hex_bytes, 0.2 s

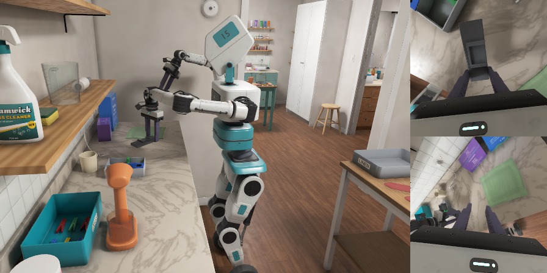R -264 368 1844, -41 84 -37, 42 53 74, 42. L -282 570 1525, -4 100 4, -79 -5 61, 55. Base. Camera 666, 1 34 94, 100 -2 0

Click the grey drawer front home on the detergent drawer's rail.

7AF7F888B8DD70CB6AAB87B983E79D7B57F2481A60800800800
